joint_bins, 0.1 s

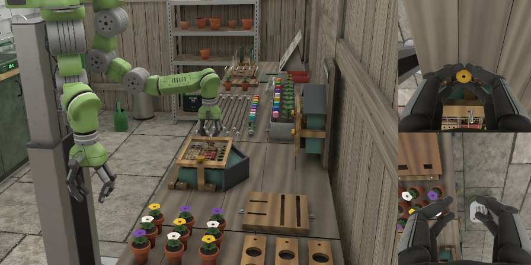R joints 60 -11 77 50 114 154 -126, 294 -569 209, 0 0 -100, -100 -1 0, 42, tips 18 -29 146, 18 29 146, -18 29 146, -18 -29 147. L joints -2 -22 70 51 138 122 -39, 477 181 84, 1 0 -100, 100 1 1, 2, tips 19 8 146, 18 -10 146, -18 -8 145, -18 6 146. Torso joints 830. Base. Camera 788 -1544 771, -19 92 -35, 98 19 -3

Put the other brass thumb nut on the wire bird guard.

128 128 128 128 128 128 128 85 128 128 128 128 128 128 128 128 128 128 128 128 126 128 136 129 119 142 137 0 128 127 128 128 128 128 128 129 127 128 127 127 128 128 128 128
